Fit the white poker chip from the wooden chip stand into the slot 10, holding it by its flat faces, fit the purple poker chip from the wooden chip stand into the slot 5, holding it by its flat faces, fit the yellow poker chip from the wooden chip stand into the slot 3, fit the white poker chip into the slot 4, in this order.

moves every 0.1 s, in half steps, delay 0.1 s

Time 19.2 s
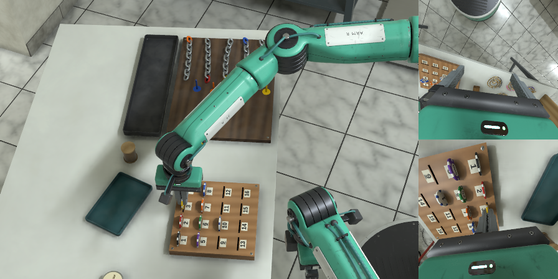C553 R464859472499600501400499510002e534784531 L535818404500600499507499400110e581776325

hold
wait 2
R502500503
R502502503
R502506503
R502510503
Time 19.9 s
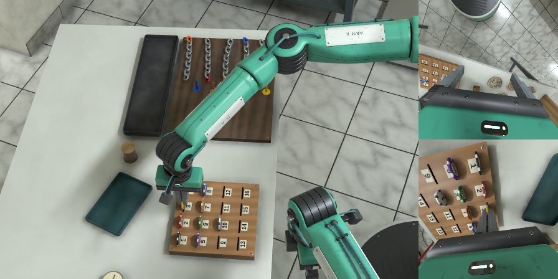C553 R464860472499600501400499510002e534784531 L535818404500600499507499400110e581776325

R502514503
R503514501
R503512501
R504506502
hold
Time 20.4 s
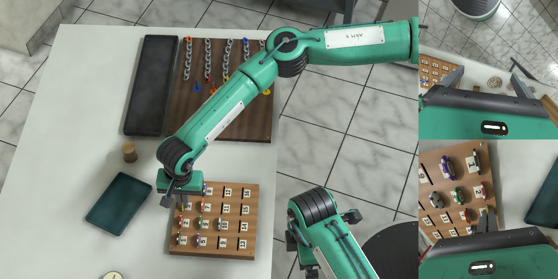C553 R464863472498600501401498510002e534786531 L535818404500600499507499400110e581776325

hold
R502502503500500500518
hold
hold
R503496501
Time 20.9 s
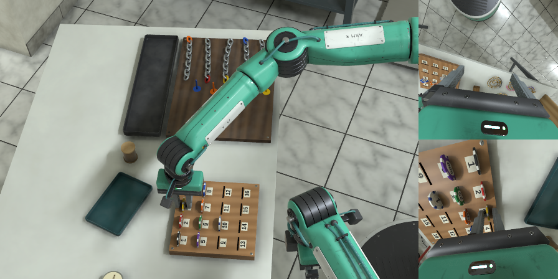C553 R464864473498600501401498510020e534786531 L535818404500600499507499400110e581776325

hold
hold
hold
R502482503
R504466502
R511456498
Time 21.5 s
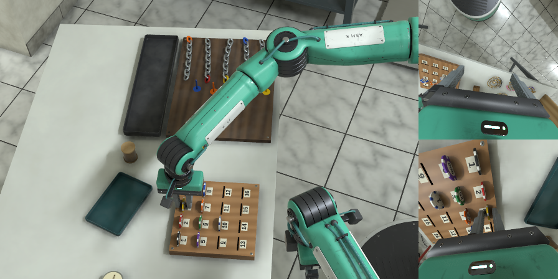C553 R464861472498600501401498510020e534784532 L535818404500600499507499400110e581776325

R522456490
R540460477
R557468466
R565482461
R570498460
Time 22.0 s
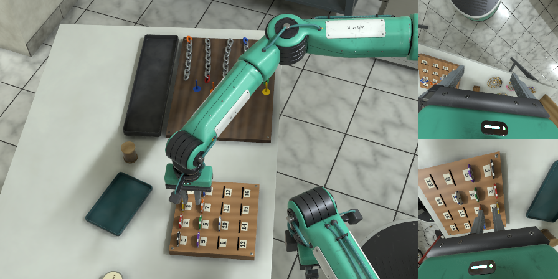C553 R474852466498600501401498510020e534778536 L535818404500600499507499400110e581776325

R565514463
R555526467
R539534479
R522536490
R511532498
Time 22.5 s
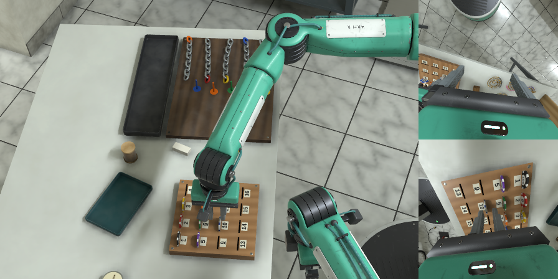C553 R487858458498600501401498510020e534781535 L535818404500600499507499400110e581776325

R504524502
R501514502
R501506502
hold
hold
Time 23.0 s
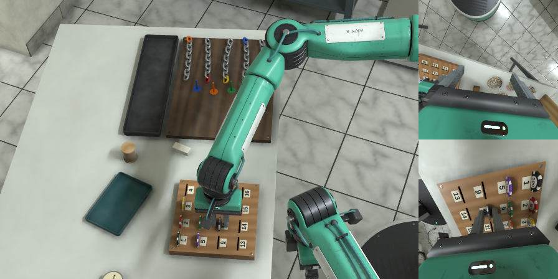C553 R488863457498600501401498510020e534783534 L535818404500600499507499400110e581776325

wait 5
R502498503500500500480
hold
hold
hold
R501490502
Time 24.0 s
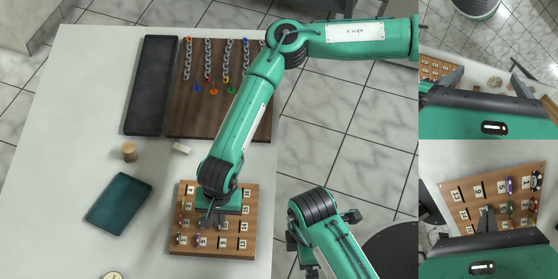C553 R488863458499600501401498510002e534783534 L535818404500600499507499400110e581776325

R501474502e498482494
R496460508e501474504
R486454519
R474460537
R459468554
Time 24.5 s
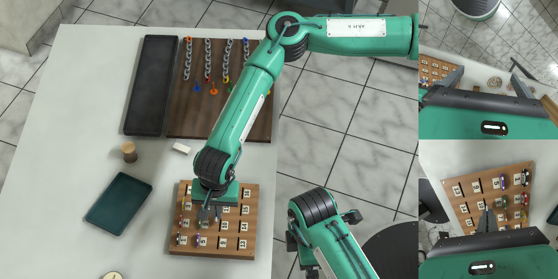C553 R484854461498600501401498510002e534777537 L535818404500600499507500400110e581776325

R448478566
R445488571
R446500570
R450508565
R459514554
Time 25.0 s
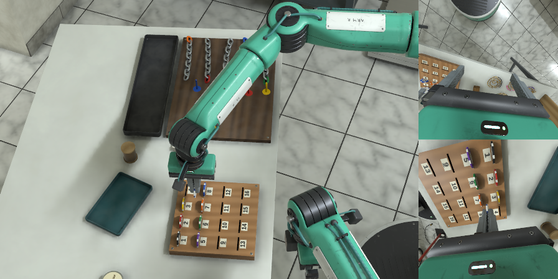C553 R470852479499600501400499510002e535778544 L535818404500600499507499400110e581776325

R472520541
R484522526
R495520511
R501514502
R503510501
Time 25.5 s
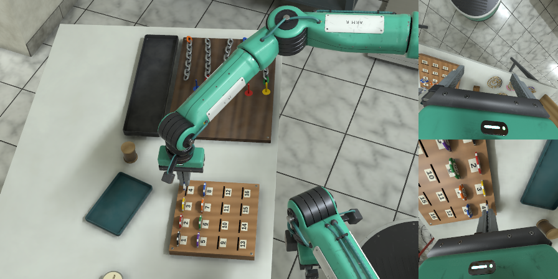C553 R465858485499600501401499510002e535782544 L535818404500600499507499400110e581776325

hold
R501502502
hold
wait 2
R503500501
R503502501
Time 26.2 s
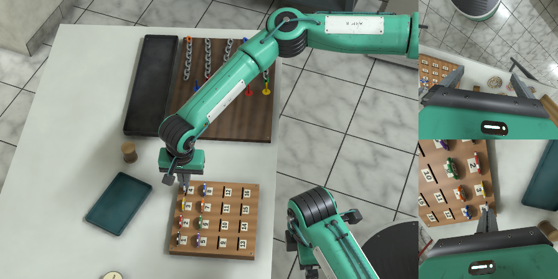C553 R465859485499600501401498510002e535782544 L535818404500600499507499400110e581776325

R503508501
R503512501
R502516503
R501514502
R501508502
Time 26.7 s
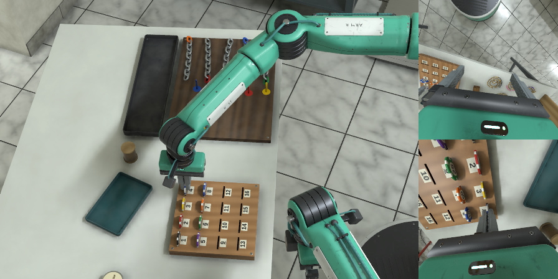C553 R465862485499600501401499510002e535784543 L535818404500600499507499400110e581776325

R501504502
hold
hold
hold
R501502502500500500518
hold
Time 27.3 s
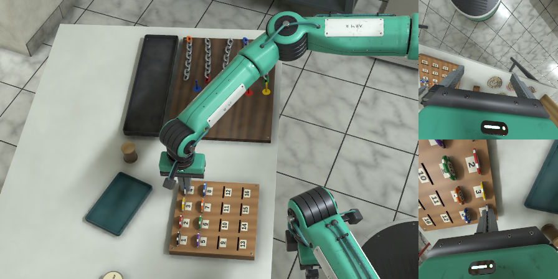C553 R465863485499600501400499510002e535785543 L535818404500600499507499400110e581776325

hold
hold
R504488502
R504472502
R504450502
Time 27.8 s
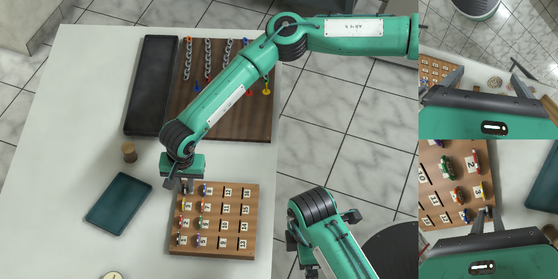C553 R465862485499600501400499510020e535784543 L535818404500600499507499400110e581776325

R506430501
R513416501
R523410501
R528420505
R528436505
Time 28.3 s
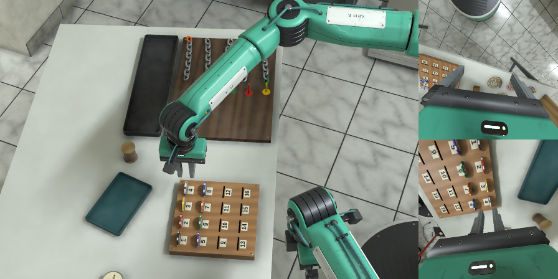C553 R469842485498600501401498510020e536772549 L535818404500600499507499400110e581776325

R521460503
R511482502
hold
hold
hold
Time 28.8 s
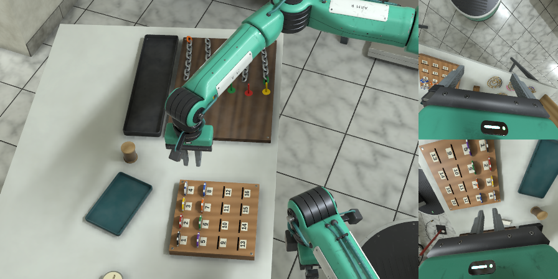C553 R472835485499600501401499510020e537769552 L535818404500600499507499400110e581776325

hold
hold
hold
hold
hold
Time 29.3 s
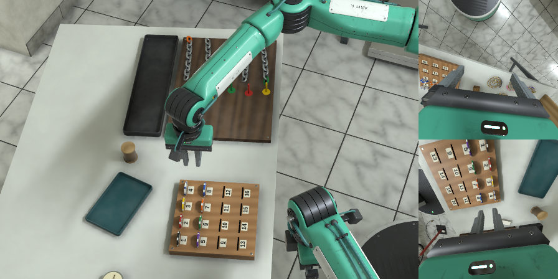C553 R472835485499600501401499510020e537769551 L535818404500600499507499400110e581776325

hold
hold
hold
hold
hold
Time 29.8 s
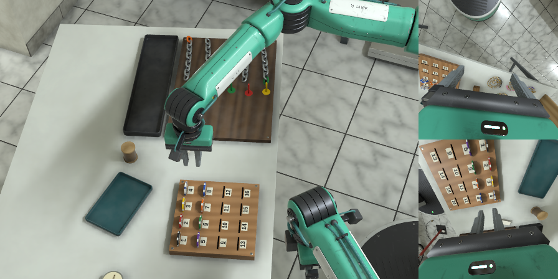C553 R472835485499600501401499510020e537769551 L535818404500600499507499400110e581776325

done
